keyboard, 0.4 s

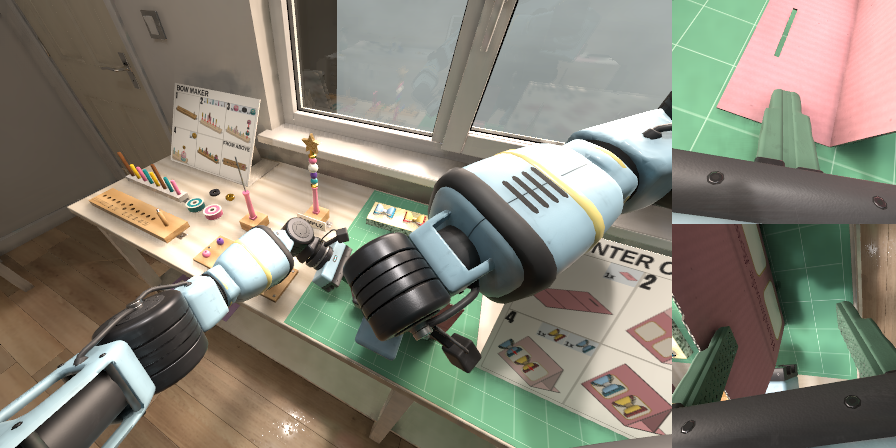R 84 388 195, 16 93 33, -43 36 -83, 77. L 69 538 347, 79 56 -25, -31 0 -95, 0. Base. Camera 1316, 0 69 73, 100 0 0

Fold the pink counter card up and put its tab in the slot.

R> d35 f1 w66 k6 j3 z15
